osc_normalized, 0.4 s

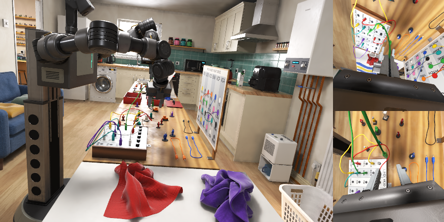R 572 -188 982, -17 47 -86, 94 35 0, 44. L 535 -102 1108, 14 -40 -91, 94 34 0, 2. Base. Camera 711 -1260 1215, -7 97 -23, 99 10 10

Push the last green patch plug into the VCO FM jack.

[-0.066, 0.181, 0.003, -0.015, -0.012, -0.002, 0.46, 0.000, 0.000, 0.000, 0.000, 0.000, 0.000, 1.00, 0.000, 0.000, 0.000]
